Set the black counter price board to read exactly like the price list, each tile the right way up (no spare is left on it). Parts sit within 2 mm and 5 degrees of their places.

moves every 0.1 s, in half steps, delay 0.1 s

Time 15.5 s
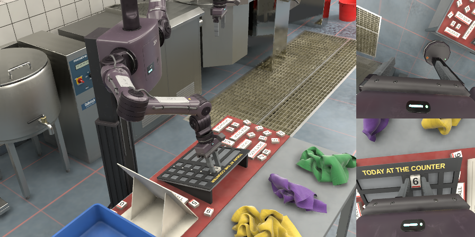C532 R521768571526594480438500422030e450672543 L540691754500600500466500406110e465616769

R496494501
R494488501500500500508
R500478508500498500500
R511470520500492500500
R529472538498484500500
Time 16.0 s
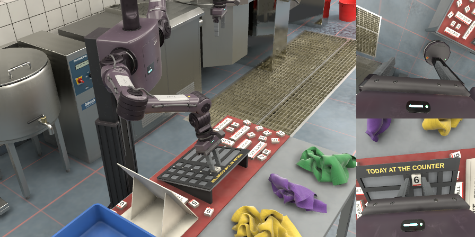C532 R521764573526594480439500421038e449671543 L540691754500600500466500406110e465616769

R551480554496478499500
R570486564495474497500
R578492570495472497500
R581496574495472495500e579496550
R581500574497472495500e574496553
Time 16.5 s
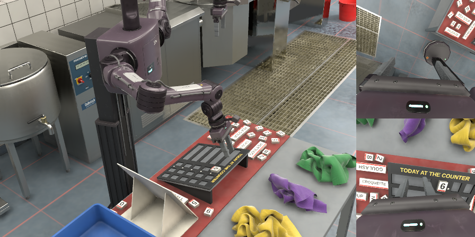C532 R541760591533593484461497408038e469669553 L540692754500600500466500406110e465616769

R582502573496474493500
R584502573496476493500
R584506573496478493500
R584508573496482491500
R587512574498484490500
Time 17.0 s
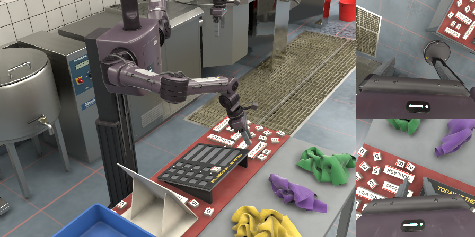C532 R562762610541591488481496402038e484671567 L540692754500600500466500406110e465616769

R587514574500488490500
R586518573502492489500
R584524571504496489500
R576530565504498491500
R566534555504498491500
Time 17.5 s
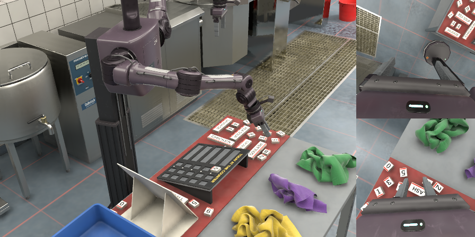C532 R586768632549587492489498401038e496678591 L540692754500600500466500406110e465616769

R548538540502500491500
R530540524
R514534509501500496500
R502524500
R497514495
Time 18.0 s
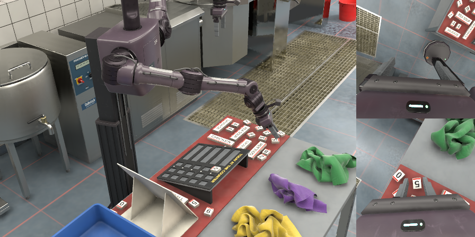C532 R597778641553585494490500401038e498689612 L540692754500600500466500406110e465616769

hold
R496498499
hold
hold
hold
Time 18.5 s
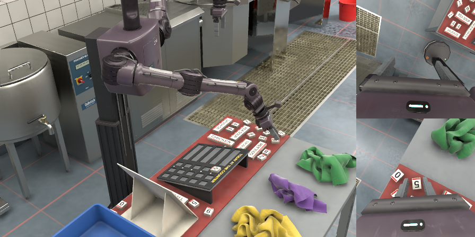C532 R597779640553585494489500401038e498691613 L540692754500600500466500406110e465616769

hold
R495496495
hold
hold
R494500499
R493508497
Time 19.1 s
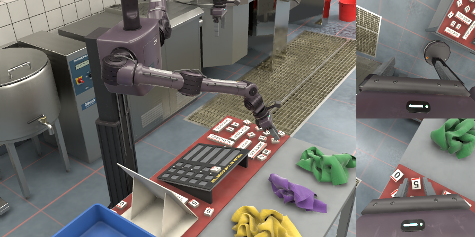C532 R597779640553585494489500401038e498690613 L540692754500600500466500406110e465616769

R493518497500498500500
R495520497
R493518497500500500478
R494508499
R496500499
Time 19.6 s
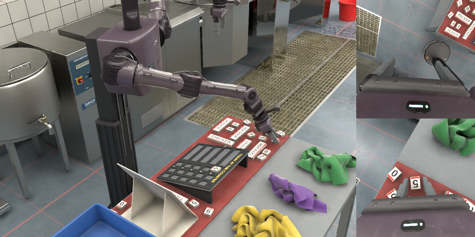C532 R596784640553585494490500400038e497693615 L540692754500600500466500406110e465616769

hold
hold
hold
R496496499
R496486499
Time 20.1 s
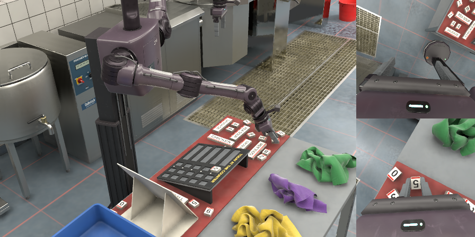C532 R596784640553585494490500400025e497694615 L540692754500600500466500406110e465616769

R493472497502500500500
R488454494507508503500
R484442491513520505500
R472444484524538507500
R462454478533554509500e498480453
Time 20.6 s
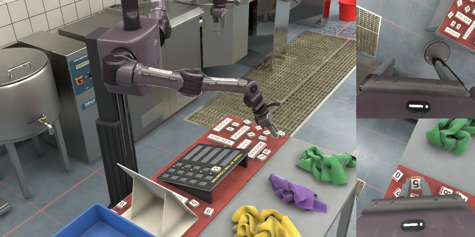C532 R594774639550586495479507402025e498688608 L540692754500600500466500406110e465616769

R456464471536562512500
R452470468534564513500
R449478466534566513500
R449480465532568513500
R446482463530568516500
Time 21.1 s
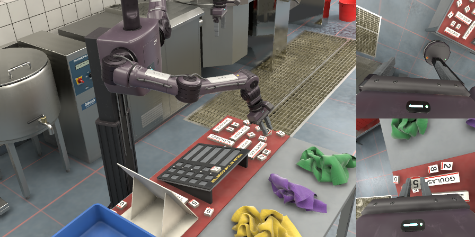C532 R583765630538592498427529438025e495686593 L540692754500600500466500406110e465616769

R444484462528568516500
R444486460524568515500
R443488458522568515500e484500467
R443488456520568516500e486480464
R443488456518568516500e486470464
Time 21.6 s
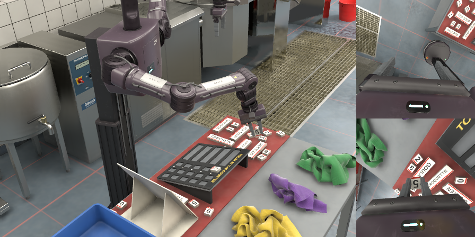C532 R569761619525597500403525502025e490688581 L540692754500600500466500406110e465616769

R442490454516568515500e483468463
R440492452516568515500e481468461
R440490452514566515500e479462462
R439490450512566516500e477462464
R439492448510566518500e478460468
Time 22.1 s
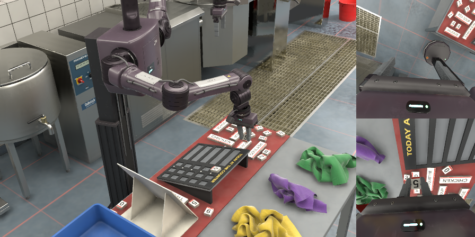C532 R552758605510599503427505568025e483677566 L540692754500600500466500406110e465616769

R439492448508566517500e475460471 Le508498498
R438494446504566518500e473462473
R438494446504564518500e471462474
R436494445502564516500e470462476
R436494443500564516500e471462480
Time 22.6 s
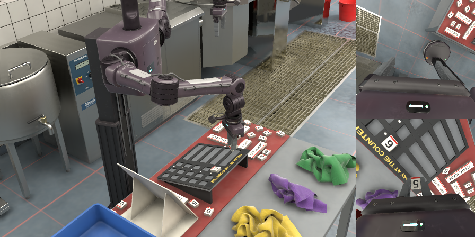C532 R537757592497600505475494597025e476668559 L540692754500600500466500406110e465616769

R436496443498562517500e469464480
R436498443498562517500e472466486
R435500439496562517500e470474484
R437502439494558518500e469496480
R440504444493552516500e471510480
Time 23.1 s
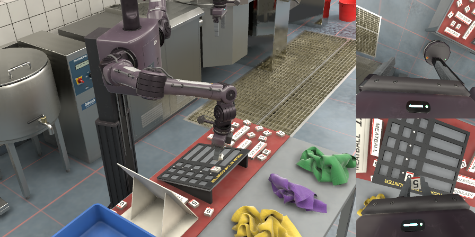C532 R519756573484598507539500592025e464659551 L540691754500600500466500406110e465616769

R448508450493546514500e476510485
R462516459494534512500
R479522470495522507500
R490524482497510503500
R499520494
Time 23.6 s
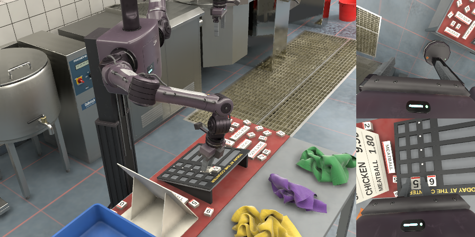C532 R510760564477597509563508577025e460661548 L540691753500600500466500406110e465616769

R502510500
hold
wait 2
R498500498
R498504498
R497514497
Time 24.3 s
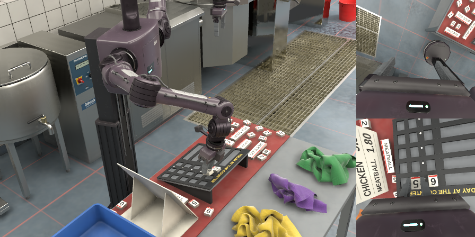C532 R511763563477597508563508577025e460663548 L540691754500600500466500406110e465616769

R499518496
R501514496
R500510500502500500500
R497506507504500499500
R497506507510498500500
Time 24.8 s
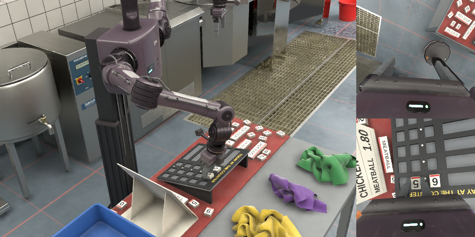C532 R511766562477597509563508577025e461665549 L540691754500600500466500406110e465616769

R500508498516496498500
R499506494516498498500
hold
R498502498500500500500
hold
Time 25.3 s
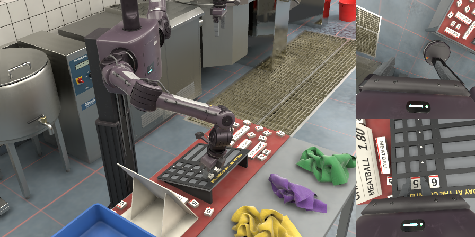C532 R511767563478596519562499579025e461667548 L540692754500600500466500406110e465616769

hold
R498500500
hold
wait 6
R498498500500500500510
R498498500500500500505
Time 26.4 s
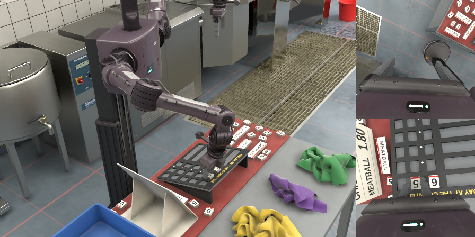C532 R511767563477596518562500579025e461667548 L540692754500600500466500406110e465616769

hold
hold
hold
hold
hold
R494490501
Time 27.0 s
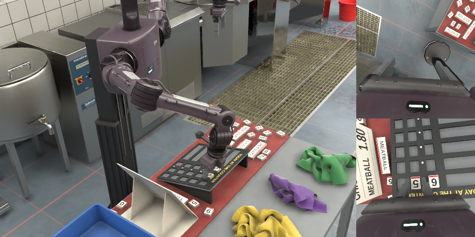C532 R512767563477596518562500579030e461666548 L540691754500600500466500406110e465616769

R493478504500498500505
R496468517500494500500
R502462536500490500500
R514464562498482502500e536472524
R523472583499474504500e558468540
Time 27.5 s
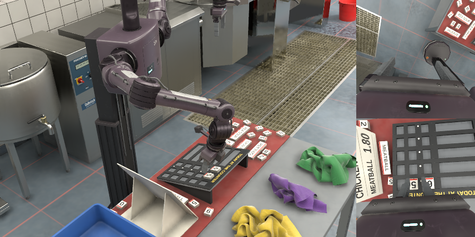C532 R511761567476596517558500581030e460664548 L540691753500600500466500406110e465616769

R531480598501470504500e572478553
R532486603501468504500e576480565
R532494603501468504500e579480578
R534500603501468504500
R533508601501466506500
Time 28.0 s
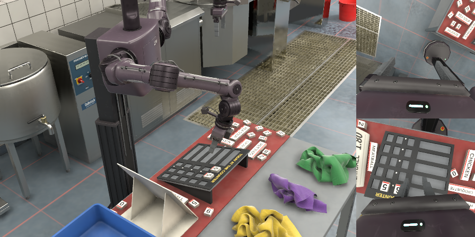C532 R519756593469595509533502594035e478656564 L540692754500600500466500406110e465616769

R533518601504468507500
R533532597504470507500
R531542589503470505500e554534619
R525554572503476503500
R516562554503482503500
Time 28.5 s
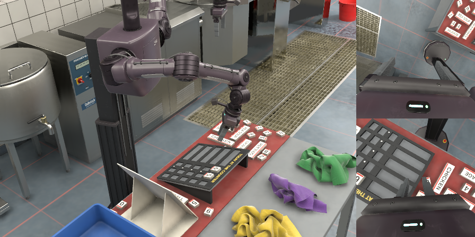C532 R529763621461592500503501600035e496662592 L540692754500600500466500406110e465617769

R507560529502490502500
R503552512
R500538502
R498522500
R498508498
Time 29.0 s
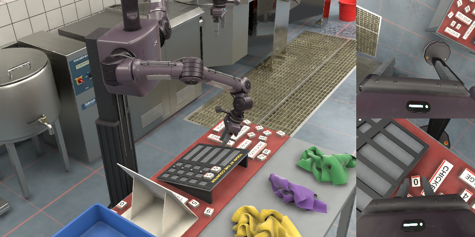C532 R532778629459591498495500600035e499675607 L540691754500600500466500406110e465617769

R496500499500498500500
hold
hold
R495510497
R493520497
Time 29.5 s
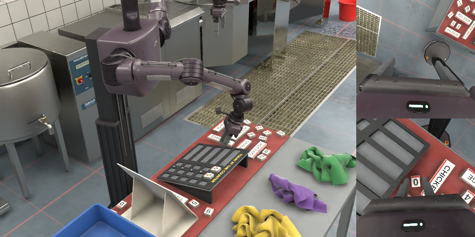C532 R532779629459591498494500600035e499675607 L540692754500600500466500406110e465617769

R494522499
R496518499500498498481
R496510499
R496502499500500500500
hold
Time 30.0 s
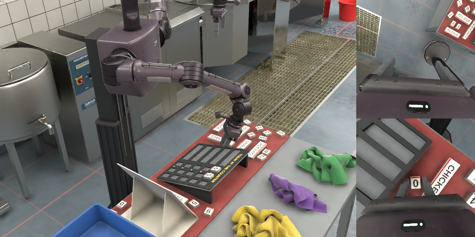C532 R531784629460591497493500600035e499679608 L540692754500600500466500406110e465617769

hold
hold
R495496497
R495488497
R498474498
